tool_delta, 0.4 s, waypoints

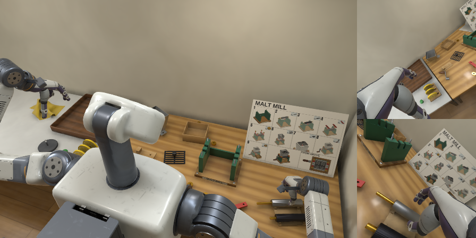R 420 979 681, 0 100 0, 0 0 100, 51, tips 15 14 124, 24 80 125, 6 80 125, -10 40 66, -21 39 60. L -480 598 831, 0 100 0, -38 0 -92, 96, tips 15 12 123, 23 -106 124, 6 -106 125, -10 -40 66, -21 -39 60. Base. Camera 1780, -2 63 78, 100 3 0

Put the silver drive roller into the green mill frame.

R500500538500500500482t501509499i500495500m500495499r500500499l500500500 L500500500t500500500i499500500m500500500r500500500l500500500 B500500500
